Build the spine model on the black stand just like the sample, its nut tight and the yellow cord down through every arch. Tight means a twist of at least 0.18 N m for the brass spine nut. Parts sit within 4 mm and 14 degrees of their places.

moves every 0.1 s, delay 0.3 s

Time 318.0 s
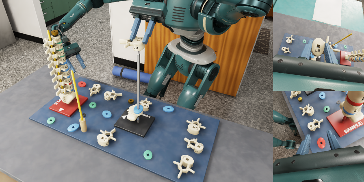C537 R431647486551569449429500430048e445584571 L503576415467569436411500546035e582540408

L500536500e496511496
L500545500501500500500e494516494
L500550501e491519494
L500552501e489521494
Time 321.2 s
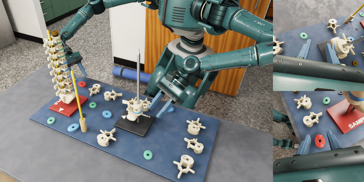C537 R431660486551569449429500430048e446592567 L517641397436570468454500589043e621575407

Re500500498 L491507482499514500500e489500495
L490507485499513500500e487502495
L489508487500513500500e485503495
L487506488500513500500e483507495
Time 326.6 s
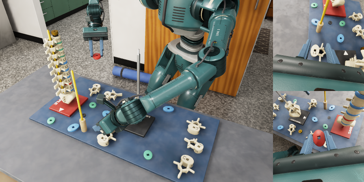C537 R457622475506570428400500491034e453538575 L467645393442569543559500581043e561589407

R505494495500505500500e496508504
R505494495500504500500e494512506
R505494495499504500500e494511505
R506493494499505500500e494512503
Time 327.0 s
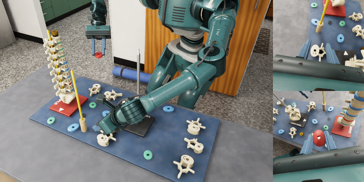C537 R459619474502570428400500498034e454537574 L467645393442569543559500581043e561589407

R515486486500509500500e494513493
R526477478500514500500e497505479
R532472472500515500500e504493464
R533472470499514500500e512484456
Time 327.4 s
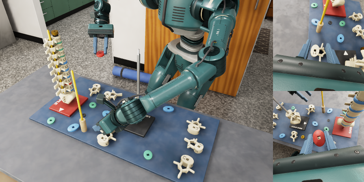C537 R462616471496569428400500506034e452542574 L467645393442569543559500581043e561589407

R533473468499512500500e518480453
R533474468500510500500e523479455
R533473468500508500500e527480458
R533473468500507500500e529483461
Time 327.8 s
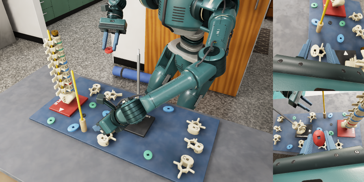C537 R476604459481569430404500526034e456536556 L467645393442569543559500581043e561589407

R533474468499505500500e530485464
R533474468499504500500
R532474468500504500500
R532474468500503500500
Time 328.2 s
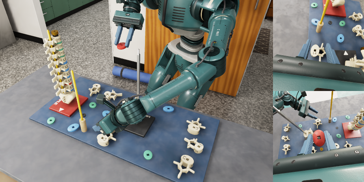C537 R490593444473570434408500538034e469528539 L467645393442569543559500581043e561589407

R529477472499502500500
R523482479499501500500
R512490488
R504496496500500500500
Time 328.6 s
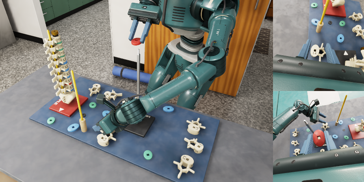C537 R504582430469569435410500543034e481526526 L467645393442569543559500581043e561589407

R500499499 L500500500
hold
R499501499
R493501490
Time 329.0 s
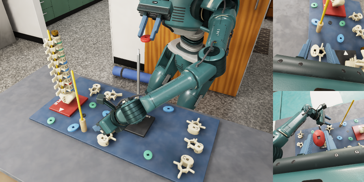C537 R509578426469569435410500544034e485526523 L467645393442569543559500581043e561589407

R487502479
R485503475
R487504479
R492506488
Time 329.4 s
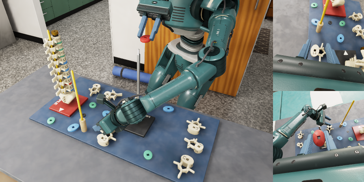C537 R507578423469569435410500544034e485528521 L467645393442569543559500581043e561589407

R497509496
R500513500e502501498
R500518500
R501525500
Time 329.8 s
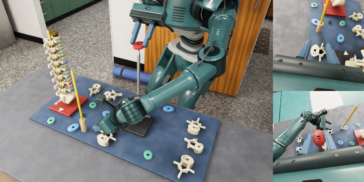C537 R502581415469569435410500544034e485532517 L467645393442569543559500581043e561589407

R500533500
R500542500
R500548500
R500552500
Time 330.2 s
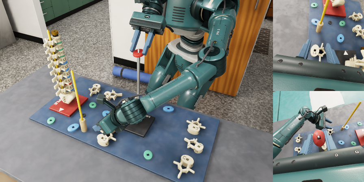C537 R502590416469569435410500544034e485535515 L467645393442569543559500581043e561589407

R500553500e494533487
R500552500e488545488
R500552500e487551490
R500549500e491547493
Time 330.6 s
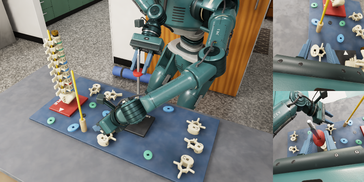C537 R502611416469569435410500544034e483546510 L467645393442569543559500581043e561589407

R500545500e495543495
R500534501e496536498
R500521501
R499509500
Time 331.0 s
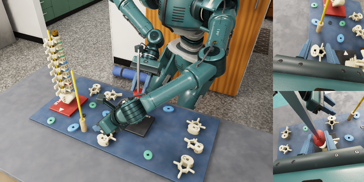C537 R503633416469569435410500544034e479567507 L467645393442569543559500581043e561589407

R500503500
hold
hold
R500501500501500500510 L500512500500495500500
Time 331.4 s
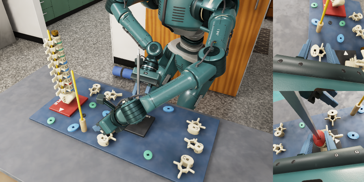C537 R503641416469569435410500543034e479572507 L467645393442569543559500581043e561589407

R501500502501500500509 L500524500500490500500
R505490510 L500527499500489500500
R508478519 L500522499500491500500
R505473525500498500500 L500512500500495500500
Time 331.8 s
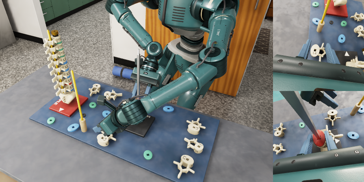C537 R503641416469569435410500543043e479572507 L467650393439569538553500585043e563591406

R498472526500496500500 L500504500
R481476523500491500500
R466481521500486500500e464480541
R458486523501483500500e463482549
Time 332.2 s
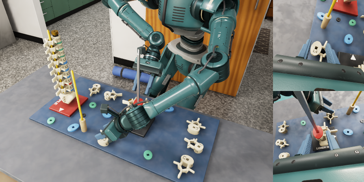C537 R504631426470569434409500541043e472564512 L467657393436569533546500589043e565594406

R460489526501481500506e467483553
R462492529500481500500e473484554
R463496531500482500500e481482551
R465501534501481500500e490477544
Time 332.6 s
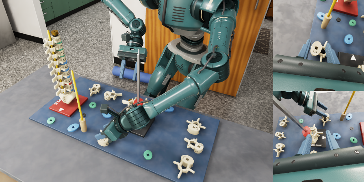C537 R488624436487569429402500518044e457556533 L467657393436569533546500589043e565594406

R470503534501482499500e503465531
R479503525501487499500e514460510
R485501514499493501500e513473501
R489501509499495501500e495503513
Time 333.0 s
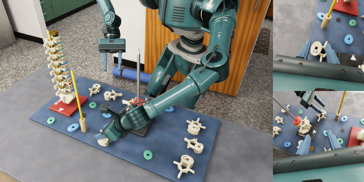C537 R475623449505570428400500493049e452550549 L467656393436569533546500589043e565593406

R492504511501495500500
R492504513501494499500
R491503512500494500500
R490503513500494501500
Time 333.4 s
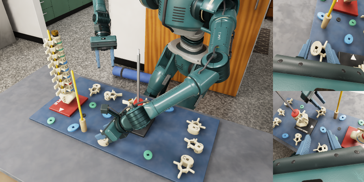C537 R468624455512569429402500483049e454541554 L467656393436569533546500589043e565594406

R483508523501491500500
R475513535500487500500
R472517542500486500500
R475518541500486500500
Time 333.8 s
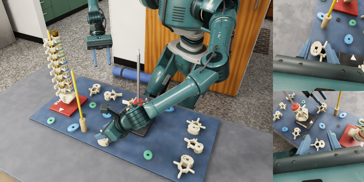C537 R463626463521570431404500471049e446560571 L467656393436569533546500589043e565593406

R476520540500487500500
R476523540500489500500
R477524540500491500500
R478525538500492500500
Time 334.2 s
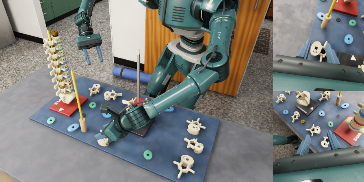C537 R451634481534569437412501453049e446576587 L467656393436569533546500589043e565593406

R481522532500494501500
R486518524500496501500
R493510514500498500500
hold
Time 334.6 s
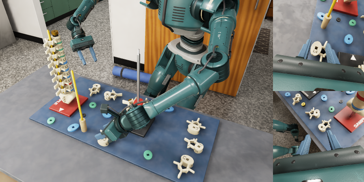C537 R442644497541569441418500443049e449582595 L467656393436569533546500589043e565593406

hold
hold
L499510499
L499518499500501500500
L499518500
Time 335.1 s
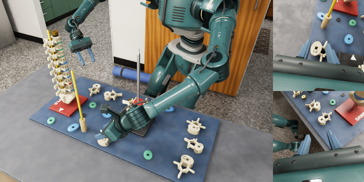C537 R440647501542569442419500442049e449583596 L467656393436569533546500589043e565593406

R499500500 L500511499
L500505500
R500500500
hold
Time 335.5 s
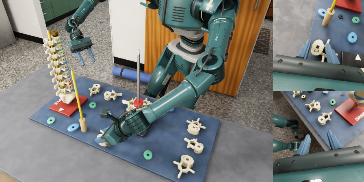C537 R440647501542569442419500442049e449583596 L467662392436569534547500588043e562597409

hold
L500500500500500500483
hold
hold
hold
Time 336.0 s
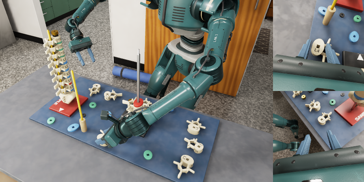C537 R440647501542569442419500442049e449583596 L467663392436569534547500588043e562598409

L500498499
L500485499
L500469499499499500500
L499456497499496500500e515469487
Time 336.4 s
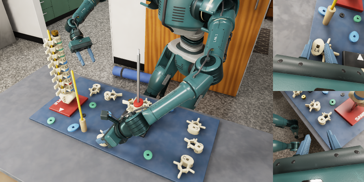C537 R440647501542569442419500442049e449583596 L467663392436569534547500588034e562598409

L498449495500492500500
L497446495501489500500
L498446497500488500500
L499446500500488500500
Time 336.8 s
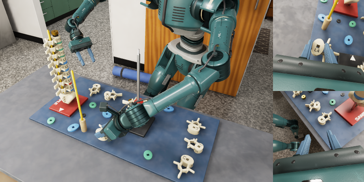C537 R440647501542569442419500442049e449584596 L466652392435570531544501590034e566590405

L500445503500487500500
L501446506500486500500e514459500
L502447509500486500500e512458503
L503448511500485500500e511458506
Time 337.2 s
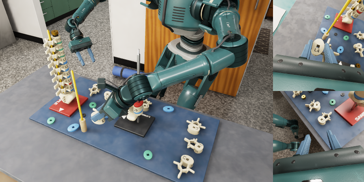C537 R440647501542569442419500442049e449584596 L466628391431569520528500596034e573575402

L504449513500484500500e510456510
L506451517501483500500e509461511
R500500500 L508452519501481500500e509467511
L510456520500481500500
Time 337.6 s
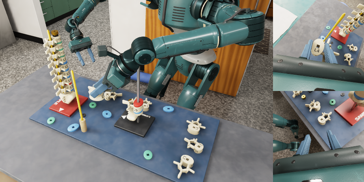C537 R440647501542569442419500442049e449584596 L467602395428569502503501600034e580552404

L512460522500481500500e505472513
L513465522501480500500e502478512
L514470521501480500500e500479513
L516476521500481500500
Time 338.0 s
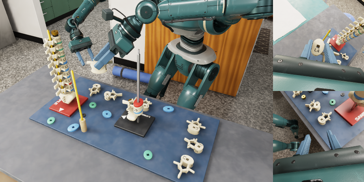C537 R440647501542569442419500442049e449583596 L471582404430569482476501597034e584538409

L518480521500481500500
L519484520500480500500
L520489519500480500500
L521494518501481500500
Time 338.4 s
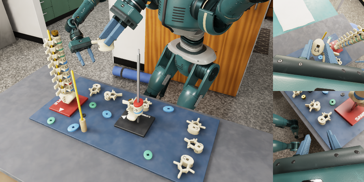C537 R440647501542569442419500442049e449584596 L477571412437569465452500588034e584531414

L522497517501481500500
L524501516500481500500e491490510
L525504515500481499500
L525508512500481499500
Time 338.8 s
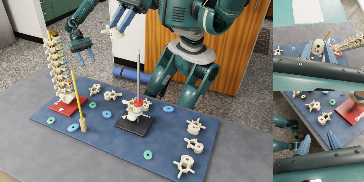C537 R440647501542569442419500442049e449584596 L487566421451569447426500568034e582520423

L525510511500481500500
L523511509500484500500
L518510507501487500500
L510506504501492500500
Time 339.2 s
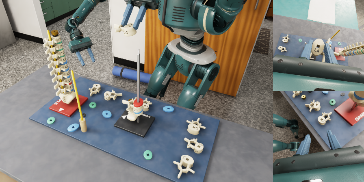C537 R440647501542569442419500442049e449583596 L498568427468569435410500544034e579516427

L503502501
hold
hold
L498502488500501500500
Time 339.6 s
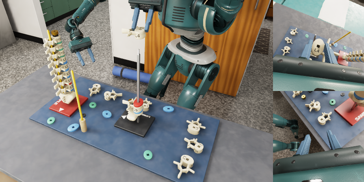C537 R440647501542569442419500442049e449583596 L504571430479569431404500529034e577515429

L497503476
L497503470500502500500
L497503471e508517481
L498504480e503516484
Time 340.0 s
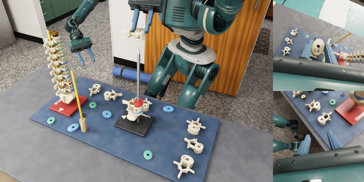C537 R440647501542569442419500442049e449583596 L504572425479570431405500530034e578517426

L498506490
L499507497
L500511500
L500516500
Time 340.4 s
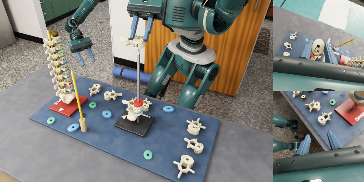C537 R440647501542569442419500442049e449583596 L503574416478570432405500531034e581522421

L500521500
L500529500
L500537500
L500543500e485512495
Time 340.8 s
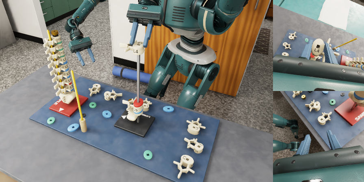C537 R440647501542569442419500442049e449583596 L503581416478569432405500531034e579525419

L500546501e483519491
L500548501e482528485
L500549500501501500500e482535484
L500548500e484536486
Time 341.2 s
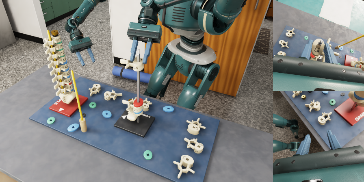C537 R440647501542569442419500442049e449584596 L503596415478569431405500531034e574529417

L500547501e485538488
L500543501e487537490
L500537501
L500527501
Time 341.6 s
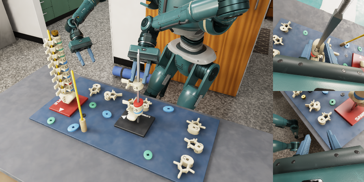C537 R440647501542569442419500442049e449583596 L502618415478570432405500531034e566543411

L500516501
L500508501
hold
hold
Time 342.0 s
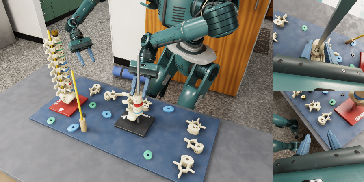C537 R440647501542569442419500442049e449584596 L502632415478569431405500531034e560556408

L500501501500500500510
L500501501500500500509
hold
hold
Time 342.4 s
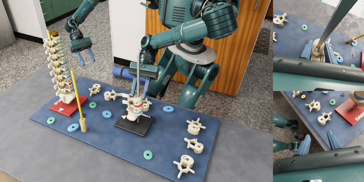C537 R440647501542569442419500442049e449584596 L502633415477569431405500531039e560557408

L501498501
L503490509
L506481518
L505476525500499500500
L499477527500497500506e483485512
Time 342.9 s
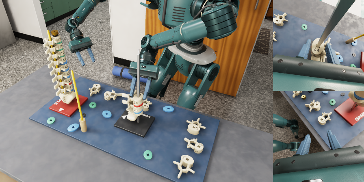C537 R440647501542569442419500442049e449584596 L503632416477569431405500531043e560556408

L483488524500491499500
L467501520500486499500
L460512516500484500500
L460518512500483500500
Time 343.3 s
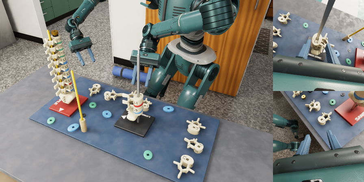C537 R440647501542569442419500442049e449583596 L503623426480569431404500528049e552551413

L462523507500483500500
L464529502500484501500
L469534498500484501500
L474538495500484501500
